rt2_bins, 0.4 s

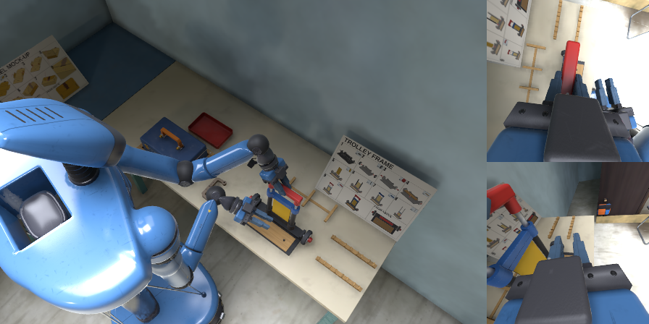R 458 -276 226, 43 -87 -26, -90 -44 0, 22. L 569 -239 313, 13 -56 -82, -98 -21 -1, 25. Base. Camera 40 -655 1593, 33 41 -85, 77 -64 -1

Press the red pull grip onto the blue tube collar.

0 128 128 128 128 128 128 194 128 128 121 128 128 128 255 128 128 128
